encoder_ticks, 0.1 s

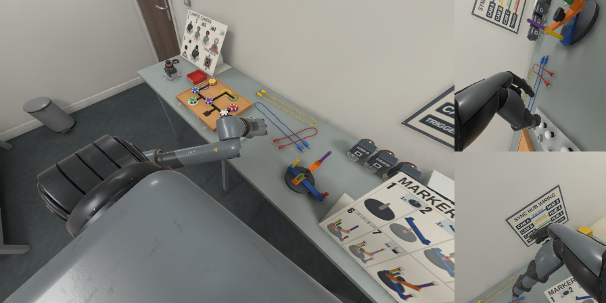R joints 7 68 38 126 -108 78 -82, 494 -276 500, 59 67 -45, 70 -70 -12, 96, tips 17 -13 122, 29 106 123, 6 107 125, -18 107 121. L joints -5 45 -28 128 4 -50 2, 518 206 111, 46 28 -84, -71 68 -16, 25, tips 17 -18 124, 26 -75 125, 6 -44 75, -13 -40 66. Torso joints 740. Base. Head 37 57. Camera 105 42 631, 43 33 -84, 61 -79 0
2125,2826,2480,3483,820,2938,1111,96,17,-13,122,29,106,123,6,107,125,-18,107,121,1992,2564,1724,3510,2090,1474,2069,25,17,-18,124,26,-75,125,6,-44,75,-13,-40,66,740,0,0,2048,2474,2701

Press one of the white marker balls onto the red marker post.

2125,2827,2479,3482,820,2938,1111,96,17,-13,122,29,106,124,6,107,125,-18,107,121,1924,2584,1781,3500,2087,1504,2086,24,16,-19,124,26,-75,125,6,-44,75,-13,-41,66,740,0,0,2048,2474,2701
